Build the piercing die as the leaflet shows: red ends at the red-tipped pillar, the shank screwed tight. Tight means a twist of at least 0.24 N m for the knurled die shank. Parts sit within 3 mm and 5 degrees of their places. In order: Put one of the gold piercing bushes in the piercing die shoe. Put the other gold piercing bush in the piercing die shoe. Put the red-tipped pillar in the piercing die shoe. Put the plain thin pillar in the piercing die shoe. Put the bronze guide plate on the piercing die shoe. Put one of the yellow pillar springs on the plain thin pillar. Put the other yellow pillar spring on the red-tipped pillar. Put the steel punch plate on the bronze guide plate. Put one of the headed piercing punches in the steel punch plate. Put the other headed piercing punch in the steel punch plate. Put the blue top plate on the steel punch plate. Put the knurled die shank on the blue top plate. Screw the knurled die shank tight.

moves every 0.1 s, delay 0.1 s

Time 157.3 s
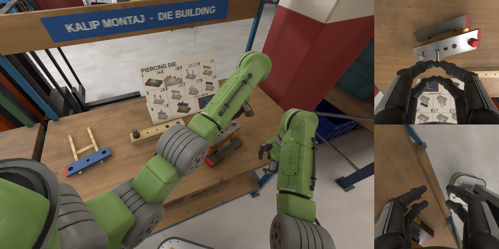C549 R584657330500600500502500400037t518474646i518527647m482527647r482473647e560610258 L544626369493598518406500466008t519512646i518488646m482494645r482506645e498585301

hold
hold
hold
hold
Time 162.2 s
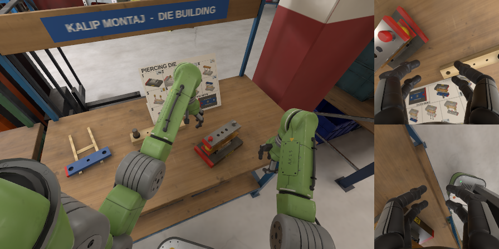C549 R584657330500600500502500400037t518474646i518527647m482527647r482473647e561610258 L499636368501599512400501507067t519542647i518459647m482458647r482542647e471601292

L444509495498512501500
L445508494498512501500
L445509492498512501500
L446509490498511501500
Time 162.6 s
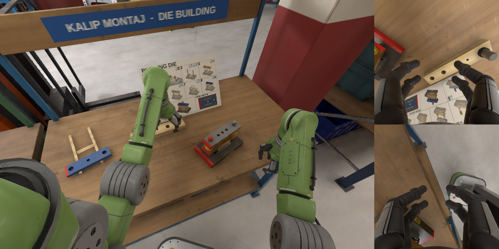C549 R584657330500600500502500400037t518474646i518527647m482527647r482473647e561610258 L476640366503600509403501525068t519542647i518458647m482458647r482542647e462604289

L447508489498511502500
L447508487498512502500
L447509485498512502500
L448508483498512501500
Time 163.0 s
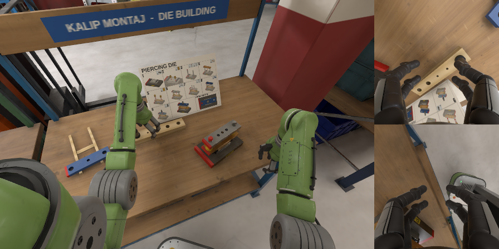C549 R584657330500600500502500400037t518474646i518527646m482527647r482473647e561610258 L453644362503600506409500541068t519542647i518458647m482458647r482542647e455608285

L449508482498512501500
L449508481499512502500
L449508481499511502500
L449509480498511502500
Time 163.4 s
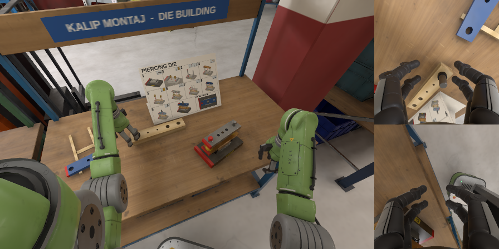C549 R584657330500600500502500400037t518474646i518527647m482527647r482473647e561610258 L432648355503600504418501557068t519542647i518458647m482458647r482542647e449611282

L449508481499512502500e486500496
L450508481499512502500e486497496
L449508480499512502500e485497497
L450509480499511502500e484501499
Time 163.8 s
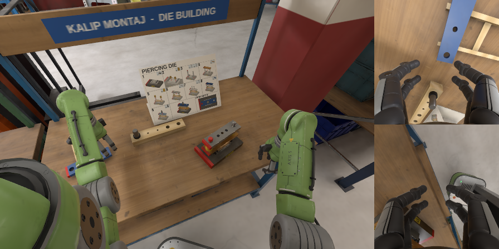C549 R584658330500600500502500400037t518474646i518527647m482527647r482473647e561610258 L410653347502600501428501570068t519542647i518458647m482458647r482542647e443613281

Re500499501 L454509482500511502500e483506501
L466513487500510502500
L479518492500508501500
L491517496
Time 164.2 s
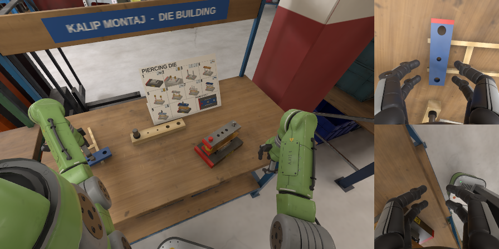C549 R584658330500600500502500400037t518474646i518527647m482527647r482473647e561609258 L392657340501600500440501580068t519542647i518458647m482458647r482542647e436614281

L498512498500502501500
L501505499
hold
hold
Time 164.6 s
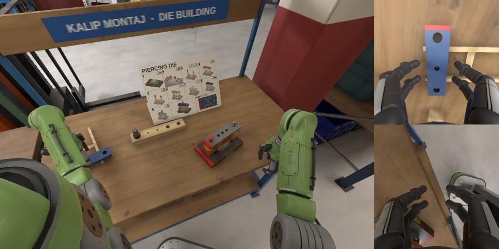C549 R584658330500600500502500400037t518474646i518527646m482527647r482473647e561609258 L389662339501600500444501583068t519542647i518458647m482458647r482542647e435617280

hold
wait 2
L502499499
hold
hold
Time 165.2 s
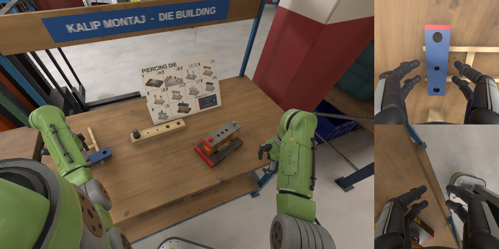C549 R584658330500600500502500400037t518474646i518527647m482527647r482473647e561609258 L390662339500600500444500583068t519542647i518458647m482458647r482542647e436618280

hold
L502505500500499500500
L503510500
L503513500
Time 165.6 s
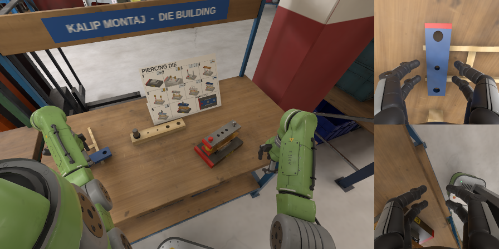C549 R584658330500600500502500400037t518474646i518527646m482527647r482473647e561609258 L390664340500600499443501582068t519542647i518458647m482458647r482542647e436618280

L502513500
L501512500
L501510499
hold
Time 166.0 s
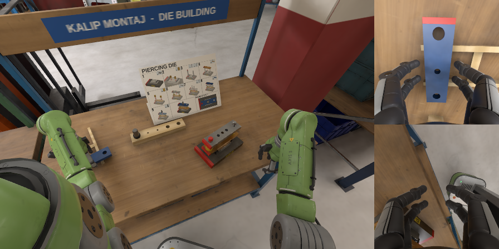C549 R584658330500600500502500400037t518474646i518527646m482527647r482473647e561609258 L391669340501600499443501582068t519542647i518458647m482458647r482542647e436621280

hold
L500499499
hold
Lt500497500i500503500m500503500r500497500
Lt500495500i500505500m500505500r500495500
Lt500495500
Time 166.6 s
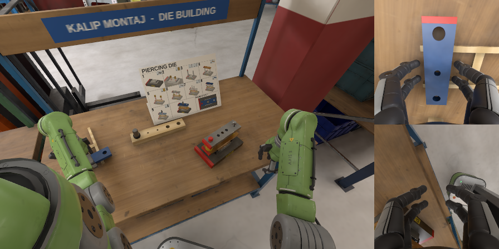C549 R584658330500600500502500400037t518474646i518527646m482527647r482473647e561609258 L391670340500600500443501582066t519541647i518459647m482459647r482541647e437622280

Lt500495500i500505500m500505500r500495500
Lt500495500i500505500m500505500r500495500
Lt500495500i500505500m500505500r500495500
Lt500495500i500505500m500505500r500495500
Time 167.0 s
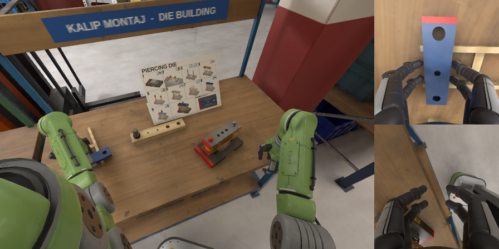C549 R584658330500600500502500400037t518474646i518527647m482527647r482473647e561609258 L391670340500600500443501582054t519535647i518465647m482465647r482535647e437622280

Lt499500500i500505500m500506500r500499500
Lt500501500i500505500m500506500
Lt500494499i500507499m500507498r500492498
L501499499t500482495i500521494m500521493r500476493
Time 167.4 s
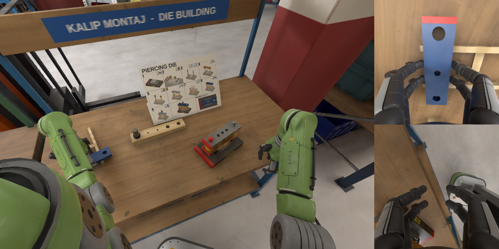C549 R584658330500600500502500400037t518474646i518527646m482527647r482473647e561609258 L391670340500600500443501582050t518535647i518469647m482469647r482535647e437621280

Lt500472491i500534487m500534486r500462486
L501497499t500470489i500538484m500538484r500458483
L501489499t500471490r500460484
L502478500
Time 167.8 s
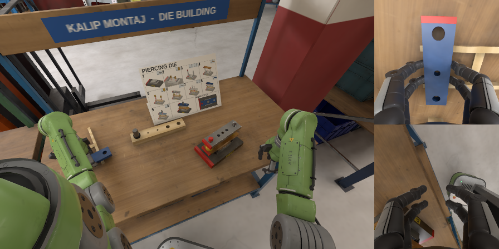C549 R584658330500600500502500400037t518474646i518527646m482527647r482473647e561609258 L391670340501600499443501582045t518532646i518470646m482470646r482532646e437621280

L507462503501499501500m500538484
L515450505
L526451511
L537460517
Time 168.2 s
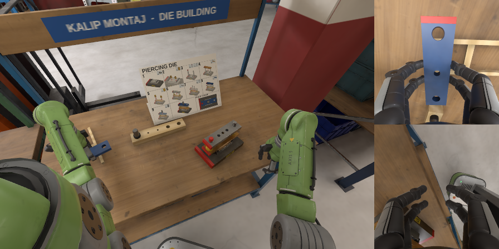C549 R584657330500600500502500400037t518474646i518527646m482527647r482473647e562609257 L395656341500600500442500582045t518531646i518470646m482470646r482531646e438616280

L546474522
L550482524
L551487525
L551487524501499499500
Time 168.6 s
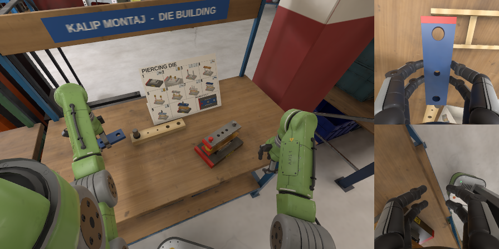C549 R584658330500600500502500400037t518474646i518527647m482527647r482473647e561609257 L413648351500600499442500582045t518531646i518470646m482470646r482531646e443608283

L551487524
L552486523
L552487523
L552487521500500500500
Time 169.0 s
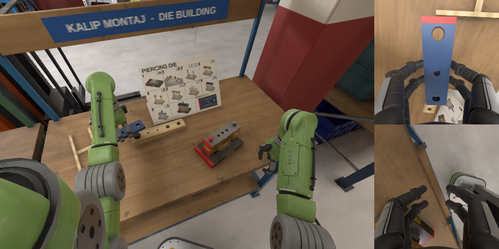C549 R584657330500600500502500400037t518474646i518527647m482527647r482473647e561609257 L434644361500600500442500581045t518531646i518470646m482470646r482531646e449603287

L553487518
L554487515
L555488511501499499500
L556487508
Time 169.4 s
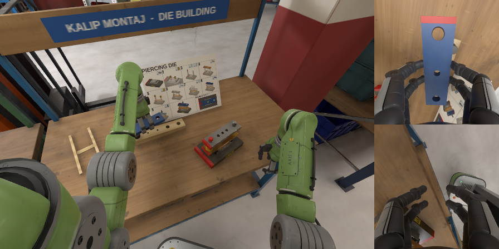C549 R584658330500600500502500400037t518474646i518527647m482527647r482473647e561609257 L456641369500600499442500581045t518531646i518470646m482470646r482531646e455599293

L556487504
L555487500
L556487496
L556487493
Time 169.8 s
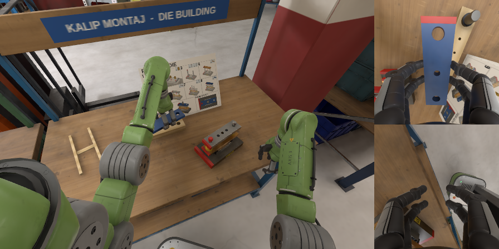C549 R584658330500600500502500400037t518474646i518527646m482527647r482473647e561609257 L479638371500600500441500581045t518531646i518470646m482470646r482531646e464594297

L555487491
L554488489
L554488489500499500500
L555488489
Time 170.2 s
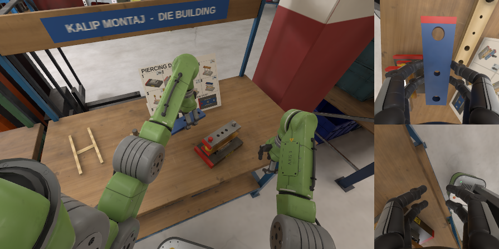C549 R584658330500600500502500400037t518474646i518527647m482527647r482473647e561609257 L502634368500600500441500581045t518531646i518470646m482470646r482531646e473590297

L555487489
L555488488
L553488488
L550490489
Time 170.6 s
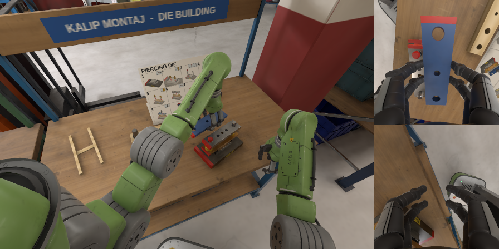C549 R583658330500600500502500400037t518474646i518527647m482527647r482473647e560609257 L525631364499600499440500580045t518531646i518470646m482470646r482531646e484585299

L538498491
L524507494501499499500
L510511497
L502508499
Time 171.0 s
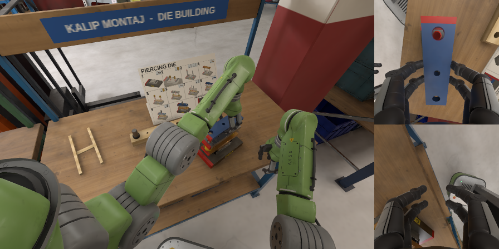C549 R583658330500600500502500400037t518474646i518527647m482527647r482473647e560609257 L540633361499600500440500580045t518531646i518470646m482470646r482531646e492583301

L497503499
hold
hold
hold
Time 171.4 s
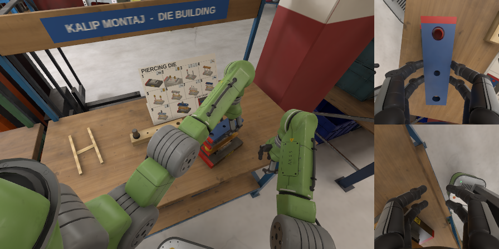C549 R583658330500600500502500400037t518474646i518527647m482527647r482473647e560609257 L540636361500600500440500580045t518531646i518470646m482470646r482531646e493585300

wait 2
L498496499
L497495498i499538483
L497495498
hold
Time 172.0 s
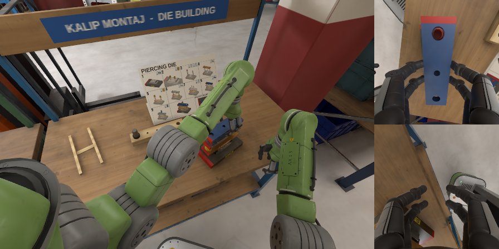C549 R583658330500600500502500400037t518474646i518527647m482527647r482473647e560609257 L540635361500600500439500580045t518531646i518470646m482470646r482531646e492585300

hold
hold
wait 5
L499499499500501500500
L500502499
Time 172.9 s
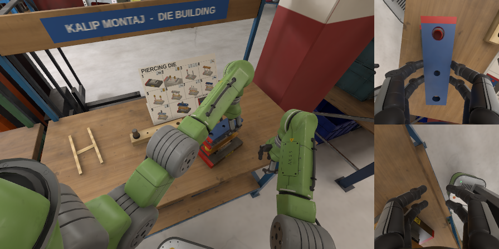C549 R583658330500600500502500400037t518474646i518527646m482527647r482473647e560609257 L540635361500600500440500580045t518531646i518470646m482470646r482531646e492585300

Re501499502 L500503498e502510503
L499501498
L499501498
L499501499
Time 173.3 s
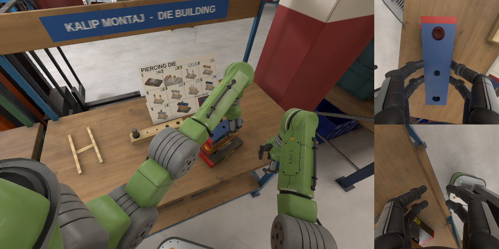C549 R583657330500600500502500400037t518474646i518527646m482527647r482473647e560608257 L540637361500600500440500580045t518531646i518470646m482470646r482531646e493587300

L498505498
L498509498t500479494i499530489m499530490r499470490
L499509498t500493499i500511498m500511498r500489498
L499506499t500501500i500499500m500499500r500501500
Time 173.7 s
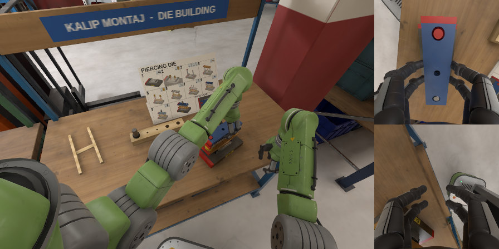C549 R583657330500600500502500400037t518474646i518527647m482527647r482473647e560608257 L540641361500600500440500580046t518532646i518470646m482470646r482532646e493590300

Lt500501500i500499500m500499500r500501500
Lt500501500i500499500m500499500r500501500
Lt500502500i500499500m500499500r500502500
Lt500505500i500494500m500493500r500505500
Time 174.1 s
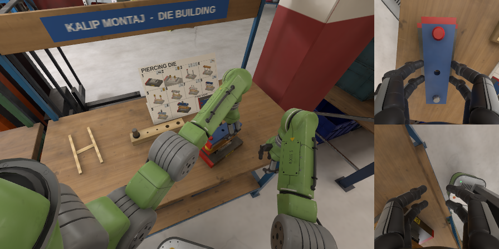C549 R584657330500600500502500400037t518474646i518527647m482527647r482473647e560608257 L540642361500600500440500580050t518534647i518468647m482468647r482534647e493591301

Lt500509500i500490500m500490500r500508500
Lt500506500i500492500m500492500r500506500
Lt500502500i500496500m500496500r500503500
hold
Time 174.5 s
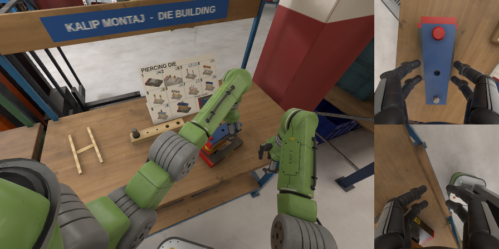C549 R583657330500600500502500400037t518474646i518527646m482527647r482473647e560608257 L540642361500600500440500580066t518542647i518459647m482459647r482541647e493591301

hold
L499491499
L497481499500498499500
L487470501502492498500
L474468503503487497500t500497500i500503500m500503500r500497500
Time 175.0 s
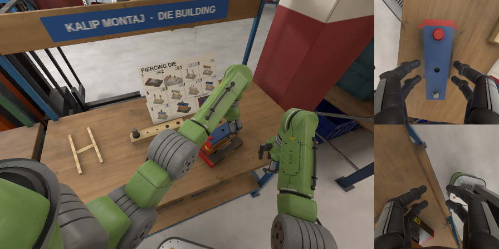C549 R583657330500600500502500400037t518474646i518527647m482527647r482473647e560608257 L539637361501600500438500579065t518541647i518459647m482459647r482541647e492589301

L459478505504485496500t500492500i500508500m500508500r500492500
L448492507503485496500t500495500i500504500m500504500r500496500
L442502507503485497500t500492499i500512498m500512498r500488498
L442505508503485498500t500498500i500502500m500502500r500498500
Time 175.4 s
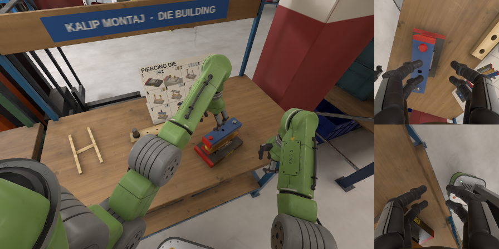C549 R584657330500600500502500400037t518474646i518527646m482527647r482473647e560608258 L523630364506600507423500564054t518535647i518464647m482464647r482536647e482588297

L443506508504485498500t500495500i500505500m500505500r500495500
L443506507504486498500t500493499i500509499m500509499r500491499
L443506506504486498500t500483496i500524493m500524493r500476493
L443506506504486499500t500499500i500502500m500502500r500498500
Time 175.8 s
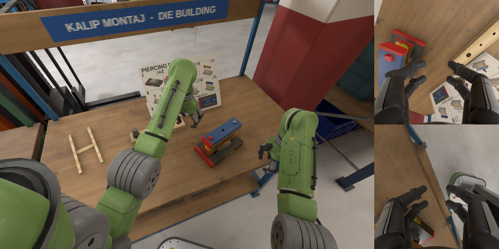C549 R584657330500600500502500400037t518474646i518527646m482527647r482473647e561608258 L499632368508599514412500547038t518528646i518473646m482473646r482527646e470594291

L444506506504486499500i500494502m500494502r500506502
L444506506504486499500
L444506506505486499500
L444506506505486500500
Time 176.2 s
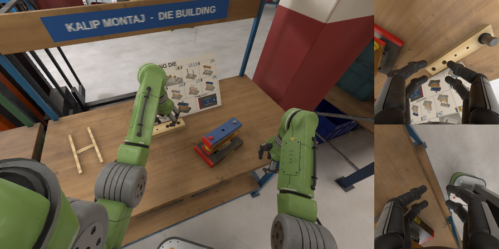C549 R584657330500600500502500400037t518474646i518527646m482527647r482473647e561608258 L476635371507598521404501528039t518528646i518473646m482472647r482527646e462601287

L445505506505486500500
L445505506505486500500i500499500
L446506505505486500500
L450507505505487500500
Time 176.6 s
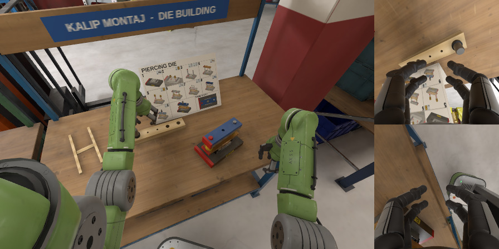C549 R584657330500600500502500400037t518474646i518527646m482527647r482473647e561608258 L453638374503596529400501508041t518528646i518471647m482471647r482528647e455605284

L462512503504488501500
L477517501503490501500
L490517500502494501500
L498512500
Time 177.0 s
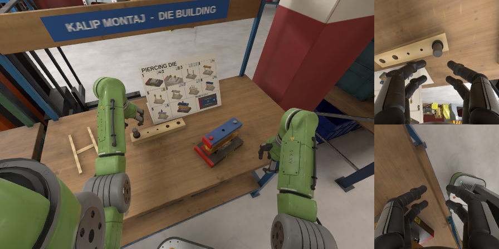C549 R584657330500600500502500400037t518474646i518527647m482527647r482473647e561608258 L439643376498594533400501493041t518528646i518471647m482471647r482528647e452609283

L501506499
hold
hold
hold
hold
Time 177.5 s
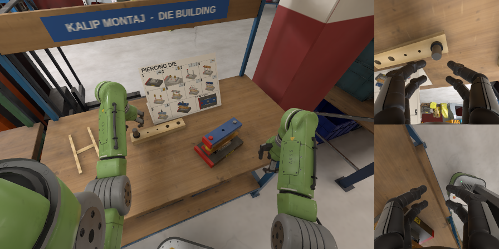C549 R584657330500600500502500400037t518474646i518527646m482527647r482473647e561608258 L438646376497594534400500492041t518528646i518471647m482471647r482528647e452611282

hold
L502499499
hold
hold
hold
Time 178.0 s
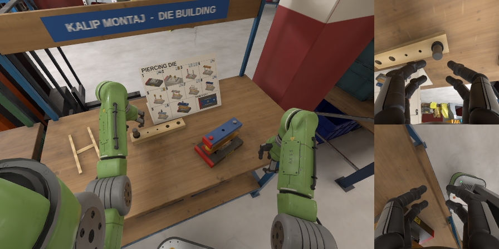C549 R584657330500600500502500400037t518474646i518527647m482527647r482473647e561608258 L439646376497594534400500492041t518528646i518471647m482471647r482528647e452611282

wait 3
L500500499
hold
L500502499
L499507499
L499513499
L500516499
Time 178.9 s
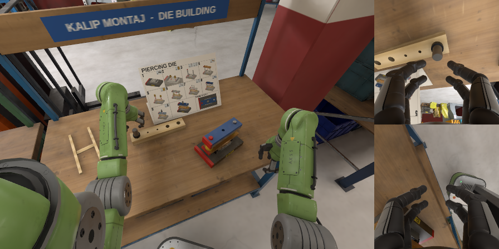C549 R584657330500600500502500400037t518474646i518527647m482527647r482473647e561608258 L439647376497594534400500492041t518528646i518471647m482471647r482528647e452611282

L500515499
L500514499
L500509499501500500500
L501504499
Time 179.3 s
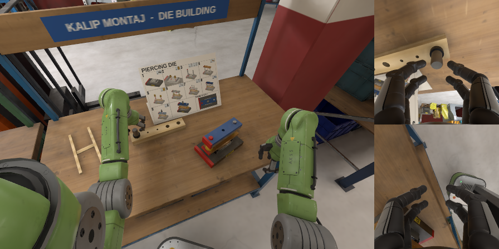C549 R584657330500600500502500400037t518474646i518527646m482527647r482473647e561608258 L438654376497594534400500492041t518528646i518471647m482471647r482528647e452614281

L500500499
L500499499
hold
Lt500496501i500505500m500505500r500495500
Lt500490501i500511500m500511500r500489500
Lt500489500i500512500m500513500r500488500
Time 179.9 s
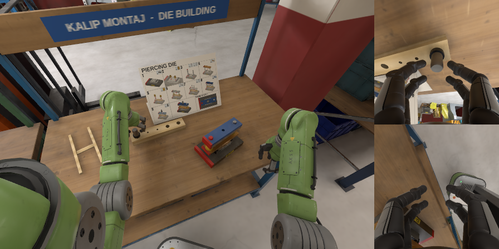C549 R584657330500600500502500400037t518474646i518527647m482527647r482473647e561608258 L439655376497594534400500492040t518528646i518472647m482472647r482528647e452615281

Lt500487500i500512500m500513500r500488500
Lt500496499i500504499m500504499r500496499
Lt500492497i500510496m500509496r500491496
Lt500487493i500519491m500515492r500485492
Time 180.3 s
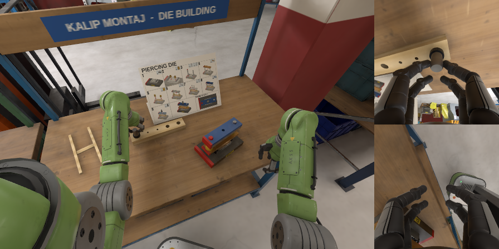C549 R584657330500600500502500400037t518474646i518527646m482527647r482473647e561608258 L439655376497594534400500492021t518518648i518481648m482485647r482515647e452615281

Lt500484492i500523489m500517491r500483491
L500495499t500482493i500524490m500515494r500485494
L500486499m500511495r500489496
L500477499e499495505
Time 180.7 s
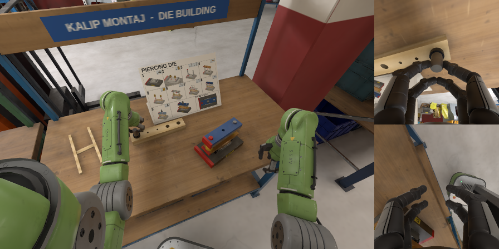C549 R584657330500600500502500400037t518474646i518527646m482527647r482473647e561608258 L439655376497594534400500492019t518517646i518482646m482495642r482506641e452615280

L502471498t500483493e499494507
Re500499501 L509470497e501496508
L524472496e506497506
L539477495
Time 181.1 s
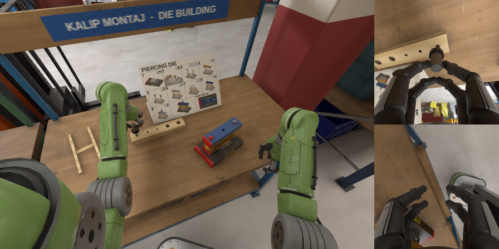C549 R584656330500600500502500400037t518474646i518527646m482527647r482473647e561608258 L440644376497594535400500492019t518517647i518482646m482495642r482506642e452612282

L549481494
L553483493
L554485493
L554485493
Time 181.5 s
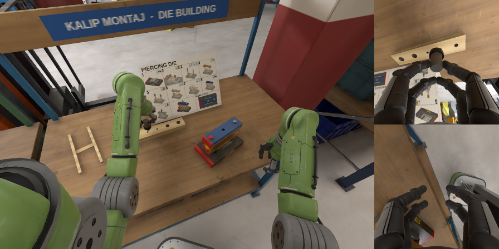C549 R584656330500600500502500400037t518474646i518527647m482527647r482473647e561607258 L458636374497594535400500492019t518517647i518482646m482495642r482506642e457609282

L554485493
L553485493
L553485493
L553485493
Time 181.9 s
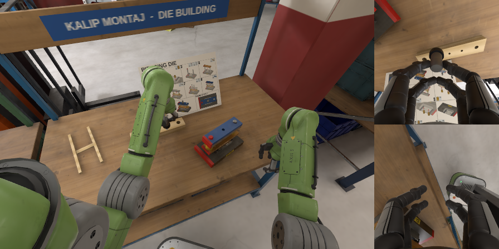C549 R584656330500600500502500400037t518474646i518527646m482527647r482473647e561607258 L481630372497594535400500492019t518517647i518482646m482495642r482506642e464605283

L553485493
L553484493
L552484493
L553484493
